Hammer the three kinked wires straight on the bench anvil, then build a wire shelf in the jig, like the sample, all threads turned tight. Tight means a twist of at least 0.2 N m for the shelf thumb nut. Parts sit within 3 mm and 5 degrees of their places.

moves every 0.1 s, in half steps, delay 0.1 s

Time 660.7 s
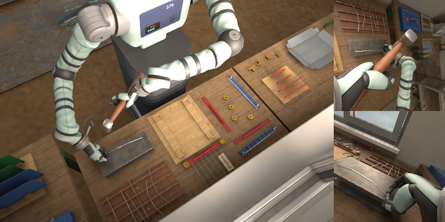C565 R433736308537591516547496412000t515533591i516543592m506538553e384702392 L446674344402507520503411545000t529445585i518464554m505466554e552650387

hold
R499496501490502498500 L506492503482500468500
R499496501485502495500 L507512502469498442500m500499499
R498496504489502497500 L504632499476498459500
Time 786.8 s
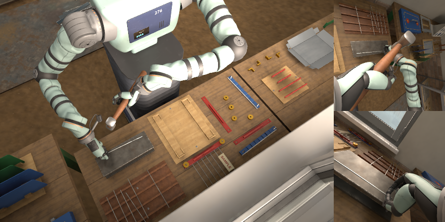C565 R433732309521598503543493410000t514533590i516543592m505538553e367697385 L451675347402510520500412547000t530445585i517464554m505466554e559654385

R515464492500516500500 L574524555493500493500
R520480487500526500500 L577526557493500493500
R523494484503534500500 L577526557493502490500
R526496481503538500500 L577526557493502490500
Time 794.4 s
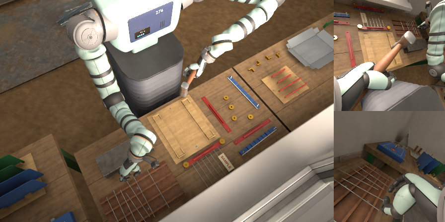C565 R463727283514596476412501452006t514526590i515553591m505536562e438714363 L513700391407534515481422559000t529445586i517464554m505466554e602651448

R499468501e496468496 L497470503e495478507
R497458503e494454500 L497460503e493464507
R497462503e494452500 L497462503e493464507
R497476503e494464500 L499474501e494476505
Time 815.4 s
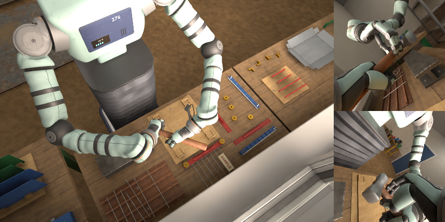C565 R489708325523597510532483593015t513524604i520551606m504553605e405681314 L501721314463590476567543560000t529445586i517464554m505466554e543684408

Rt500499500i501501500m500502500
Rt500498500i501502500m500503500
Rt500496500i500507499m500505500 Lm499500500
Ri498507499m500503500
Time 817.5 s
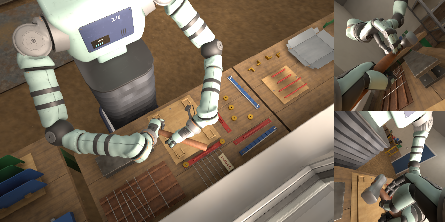C565 R489707325523597510532483593018t513523605i518553605m503553605e405680314 L501722314463590476567543560000t529445586i517464554m505466554e543684408

Rt503531486i499481491m501489495
hold
Ri499480491m501489495
hold
Li501495492m500500498
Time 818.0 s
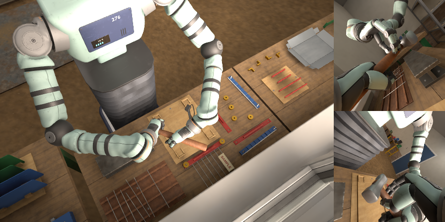C565 R489707325523597510532483593014t512525604i514552605m504553605e404680314 L501722314463590476567543560000t529445586i517465554m505466554e543684408

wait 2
Rt502516495i502489496m500494498
Rt500499500i500499500m500499500
Ri499501500m500501500
Rt500499500i499502500m500502500 Lm500499499
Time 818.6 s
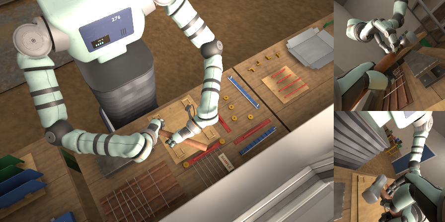C565 R489707325523597510532483593017t512523604i514553605m504553605e405680314 L501722314463590477567543560000t529445586i517465554m505466553e543684408

Rt500499500i499502500m500502500
Rt500498500i499503500m500503500
Rt500496500i501503500m500504500
Ri503503500
Rt501498500
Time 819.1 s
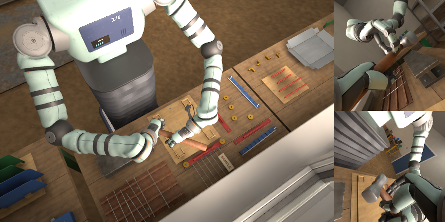C565 R489707325523597510532483593025t512520604i514557605m503558605e405680314 L501722314463590476567543560000t529445586i517465554m504466554e543684408

Rt501500500i503502500
R499498501
R499500501 Lm500500499
hold
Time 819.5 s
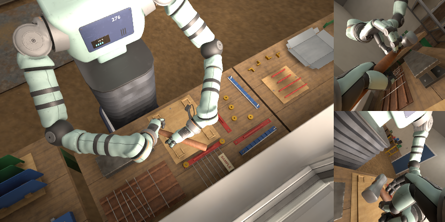C565 R489707325523597510532483593027t513519604i517559605m503559605e405680314 L501722314463590476567543560000t529445586i517465554m504466554e543684408

hold
hold
Rt500505500i500496500m500495500
Lt499498498
Rt500505500i500496500m500495500
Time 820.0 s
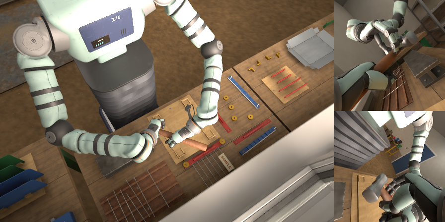C565 R489708325523597510532483593021t513522604i518556605m503555605e405680314 L501722314463590476567543560000t529445586i517465554m504466554e543684408

Rt500504500i500496500
Rt500499500i500496500m500501500
Ri500498501m500501500
Rt501513496i500495498m500495498
Rt502525492i499487495m500491497 Li501495493
Rt503532486i499481491m501488495 Lt499497499
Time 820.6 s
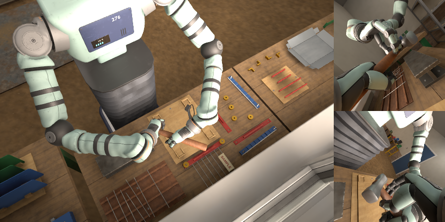C565 R489708325523597510532483593017t513525604i518553605m503554605e405680314 L501722314463590476567543560000t529445585i517465554m504466554e543684408

Rt503530487 Lm500501500
Ri499480491m501488495
Rt503530486i500481492
hold
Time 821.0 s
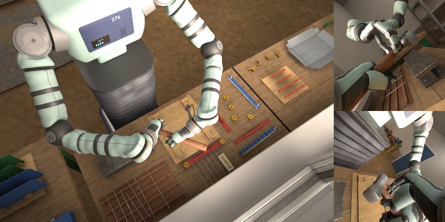C565 R489708325523597510532483593014t512526604i515552604m504553605e405681314 L501721314463590477567544560000t529445586i517464554m504467554e543684408

hold
Lm501500499
Li501495492m501499499
Lt499497498
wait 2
Lm500500499
R497494503t504530485
Lm499500499
hold
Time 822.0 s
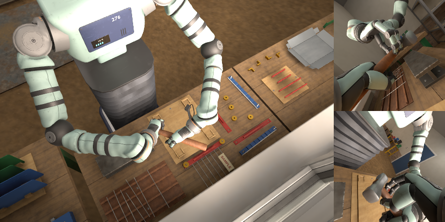C565 R489708325523597510532483593014t514526604i523551605m505553605e404680314 L500721314463590476567544560000t529445586i518464554m505466554e543684409

hold
L500498503500500500500t500501501i500502502m500500501
Lt499510509i499505519m500501510
Lt497528519i500491543m500491534
L499496501t492549518i502458548m499465547
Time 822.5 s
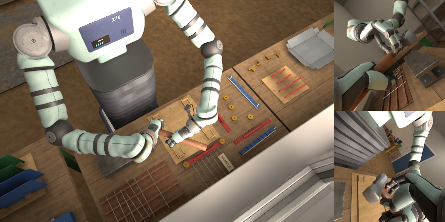C565 R489708325523597510532483593014t514526604i523551605m505553605e405681314 L501721314463590476567544561000t529452592i517470566m504468561e543684409

Lt488546510i503447531m499446538
Rt504530486i494481492 Lt490532501i500459507m499454517
Lt490522495i499481497
Lt493518495i499490497m500490499
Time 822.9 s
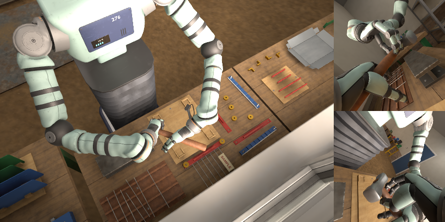C565 R489708325523597510532483593014t515525604i526550604m505553605e404680314 L501721314463590476567544560071t518501606i519418606m503417606e543684409

Rt503531485i490481490 Lt492514495
Lt495509496
Lt496504498i500498499
Ri494481491 L501488504t501496502
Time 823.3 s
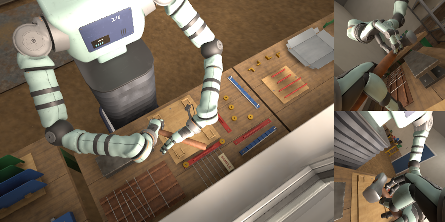C565 R489708325523597510532483593014t515526604i522551605m505553605e404681314 L501721314463590476567544560081t510518600i518411604m503411606e543684409

L505470509t503493503
L508452515
Rt505531485i491481490 L510444517t502496502
L515436516
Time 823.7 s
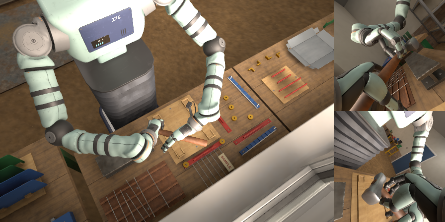C565 R489708325523597510532483593014t514525604i526549604m505554605e404680314 L502714316463590476567544560081t512512603i518414605m503411606e548680411

L519428512
Ri497482492 L531428513
R499496501 L547430516
Rt501530486i501484494m500494498 L558440525
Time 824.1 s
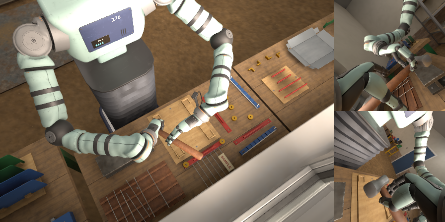C565 R489708325523597510532483593012t518526604i515551604m504550604e405680314 L507701319463590476567543561081t513510603i518414605m503411606e553674413

L562456536t500501500e527466530
Rt496526487i504483493m500494497 L555470537
Rt496522489i503481492m500492497 L541480527
Rt497514493i501486494 L523486517
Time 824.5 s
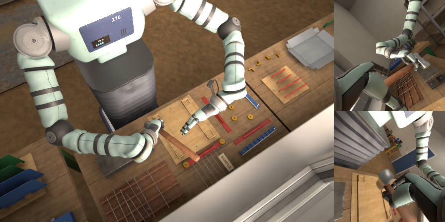C565 R489708325523597510532483593000t519542599i516547603m504545602e405681314 L521691325463590476567544560081t513510603i518414605m503411606e559666420

Ri497485493 L510492508
Rt499512495m500497500
Rt500509496i497488495m500498499
Rt501507497i499490496m500499500
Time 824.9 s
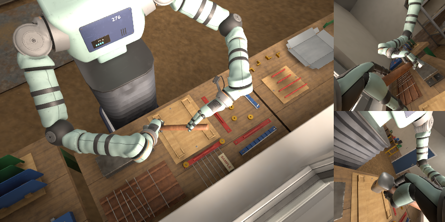C565 R489708325523597510532483593000t514543599i517547604m504542602e405681314 L524690327463590476567544560081t513511603i518414605m503410605e560665422

Rt501508497i500489496m500499500
hold
Rm500498499
Rt501509496i500487496
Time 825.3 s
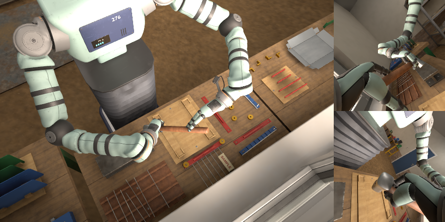C565 R489708325523597510532483593000t515543600i517548605m504542602e405681314 L524690327463590476567544560081t513511603i518414605m503410605e560665422

Rm500497499 L498484507
Rt501510495i499487495 L499462517
Ri498486494 L507442531
Rt501511494 L519430548
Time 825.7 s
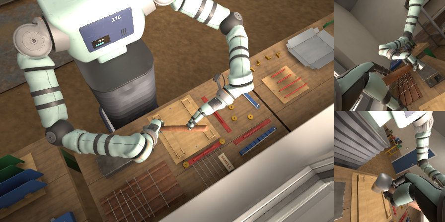C565 R489708325523597510532483593000t515542600i518548605m504541602e405681314 L525685330463590476567544560081t513511603i518414605m503410605e562661426

R496494504501504499500i499487495m500498499 L537442561
R493496504503512500500t501505498i500492497m500501501 L556472571
R488498505506522500500m500502501 L569494576
R487498506508530500500e470526514 L574502576
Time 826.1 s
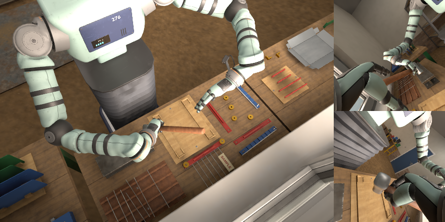C565 R488708325524597510535482592000t514542600i516548605m504541602e403682314 L533676341463590476567544561081t513511603i518414605m503410605e564656436

R484498509510532502500t500506498 L574504576e495498554
R483498508510534502500 L570504574501502499500e489518545
R483498508508536500500 L562504565e487526533
R483500508508536500500 L547504549e489524518
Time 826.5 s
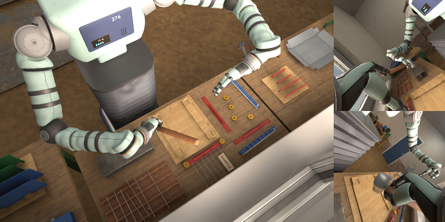C565 R485709327525596510560476577000t514542601i517548605m504542603e392689319 L551677360463590476567543560081t513511603i518414605m503410605e562657451

R483500508510534502500t500508496i500491497m500499500 L528502531e494514508
R481500509510534502500t500506497i500492497 L509500513
R481500509510536499500
R483498508510536499500
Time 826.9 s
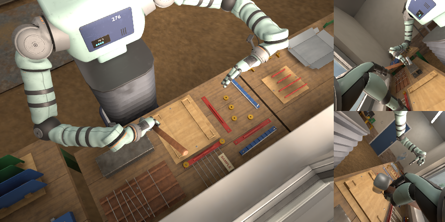C565 R482709329527596510578472556000t514542601i517548605m504542603e384693324 L557677365463590476567543560081t513511603i518414605m503410605e561659453

R483498508508534500500
R481500509508534500500t500509496i500490497e474522534
R483500510510534502500t500506497i500492497e477524537
R484498509510536502500e480522537
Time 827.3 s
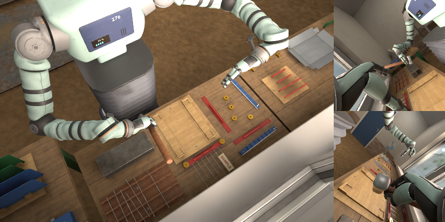C565 R479710330529595509590469531000t514542601i518548605m504541603e377698332 L557678365463590477567543560081t513511603i518414605m503410605e561659453

R483498508508536500500t501509495i499490496
R481500509507534499500t500507497i499492497
R483500510507534496500
R484500509509536495500
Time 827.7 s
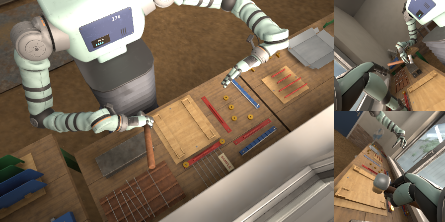C565 R475711332532595507595468503000t514542600i517548605m504541603e373704342 L557678365463590477567543560081t513511603i518414605m503410605e561659453

R481500509507536496500t501509496
R483500510506536495500t501507497i500493498e495528578
R483498510506536492500t501510495i500490497e500526586
R483498510507534493500t501513493i500488495m500498499e503520587
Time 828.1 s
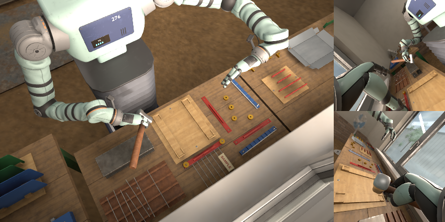C565 R473712334536593504591465478000t514542601i517549605m504541603e371708354 L557678365463590477567543560081t513511603i518414605m503410605e561659453

R483500510506534495500t502515491i499486494m500497498
R483502510506536495500t502513493i499488495m500498499
R483500510506536495500t502515492i499487495m500497499e497504565
R484500509506534495500t503517490i500485494e488498540
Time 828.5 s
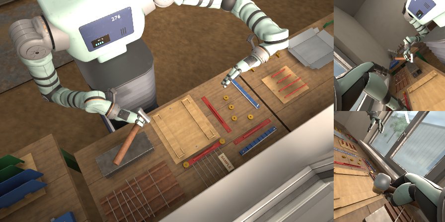C565 R469712336542591497578463449000t513543600i517548605m503541603e371711377 L557678365463590477567543560081t513511603i518414605m503410605e561659452

R483500508506534492500t504520487i500483492m501496497e488496538
R481500509506536492500t503514492i500487495m501498499e491496541
R483498510506536495500t503515491i500486494e495496539
R484498512506534495500t503514492i500486495e500494535
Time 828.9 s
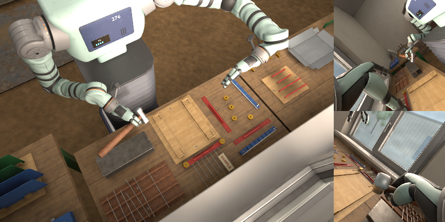C565 R466713337544589491562462431000t514544600i517548605m504541602e369711384 L557678365463590477567543560081t513511603i518414605m503410605e562659452

R484510509506532495500t503517490i499484494m500497498e496494534
R485530508506532495500t502513493i499487495m500498499e493494534
R488546508504524496500e485494516
R491560505503514497500e481494503
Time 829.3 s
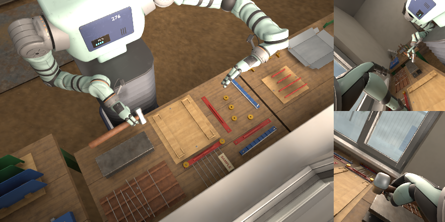C565 R463717339545588484540464416000t514544600i518548606m504541603e368709391 L557678365463590477567543560081t513511603i518414605m503410605e561659452

R496568501t503514492e484496501
R496570501e489496499
R496564501e493498498
R496552501e497500500
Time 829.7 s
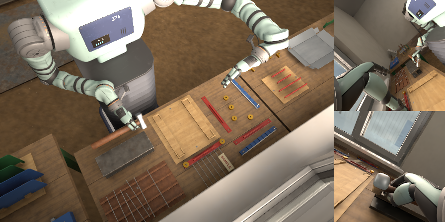C565 R463734339545588482535464413000t514543600i518548605m504541603e364708392 L557678365463590477567543560081t513511603i518414605m503410605e561659452

R497532500
R499512501
Rt503514492
hold
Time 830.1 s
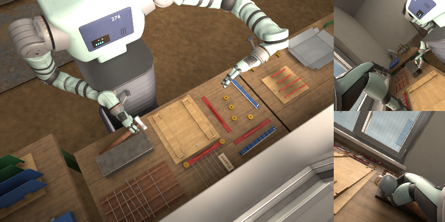C565 R463741339545588482535464413000t514544600i518547605m504541603e364708392 L557678365463590477567543560081t513511603i518414605m503410605e562659452

hold
Rt503515491m500497498
hold
Rt504515491i498487495
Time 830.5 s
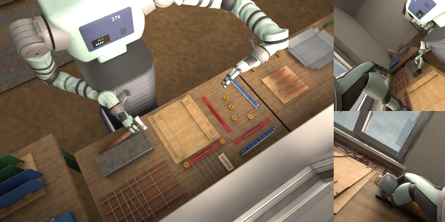C565 R462741339545588482535465413000t514544600i518548605m504541603e364708392 L557678365463590477567543560081t513511603i518414605m503410605e562659452

Rm500497499
Rt504516490
R499496499i500486494
R497496497t505517489i500485494
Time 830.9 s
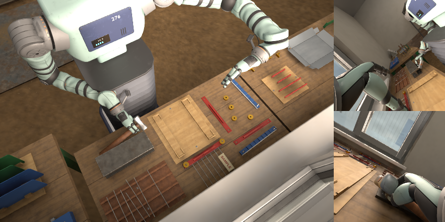C565 R463741339545588482535465413000t514544599i517548606m503541603e364708392 L557678365463590477567543560081t513511603i518414605m503410605e562659452

Rt505518489m501496498
Ri498485493
Rt505518488i498484493m500496498
Rt505520486i497483492
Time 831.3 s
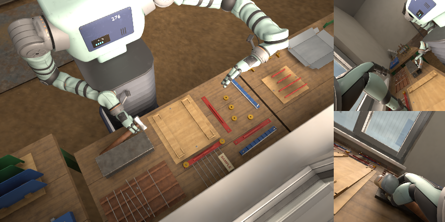C565 R462740339545588482535464413000t514545599i519547605m504540603e364708392 L557678365463590477567543560081t513511603i518414605m503410605e562659452

Ri495483492m500495497
R497502503498502504500t505517488i495487494m500495497
R496510504497504511500i497488494
R494514503498504515500t508517488i499488495m501497498e512504495
